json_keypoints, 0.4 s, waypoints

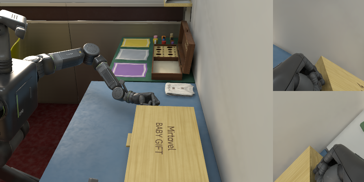R 660 -344 889, 57 81 -12, 82 -57 0, 0, tips 21 44 80, 18 46 124, 6 43 75, -10 40 66, -23 39 60. L 662 160 887, 50 -84 -21, -86 -45 -25, 0, tips 21 -44 80, 20 -39 121, 6 -43 74, -10 -40 66, -22 -38 60. Base. Camera 671 -940 1561, -8 88 -47, 100 8 -1
{"right": {"points": [591.9, -441.5, 903.1, 652.2, -338.3, 888.6, 668.6, -349.8, 888.7], "thumb": [21.3, 44.0, 80.2], "index": [17.6, 45.7, 123.7], "middle": [6.2, 43.5, 74.6], "ring": [-10.1, 40.2, 65.9], "little": [-22.5, 39.0, 59.6]}, "left": {"points": [601.8, 260.2, 912.5, 653.8, 155.3, 884.3, 670.9, 164.4, 889.4], "thumb": [20.6, -43.9, 80.2], "index": [19.6, -38.9, 120.5], "middle": [5.9, -43.4, 74.4], "ring": [-10.0, -40.1, 66.4], "little": [-22.3, -38.5, 59.8]}, "base": [0.0, 0.0, 0.000]}

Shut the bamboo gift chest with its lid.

{"right": {"points": [592.4, -438.2, 896.2, 651.9, -334.6, 881.6, 668.3, -346.0, 881.5], "thumb": [21.3, 44.5, 80.0], "index": [17.4, 44.4, 123.0], "middle": [6.2, 43.5, 74.5], "ring": [-10.1, 40.2, 65.8], "little": [-22.0, 38.2, 59.6]}, "left": {"points": [601.5, 253.5, 909.3, 652.3, 148.1, 880.7, 669.5, 157.0, 885.7], "thumb": [20.6, -44.1, 79.8], "index": [19.3, -36.9, 119.5], "middle": [6.7, -43.1, 74.4], "ring": [-10.0, -39.9, 66.6], "little": [-21.7, -38.6, 59.5]}, "base": [0.1, 0.0, 0.000]}
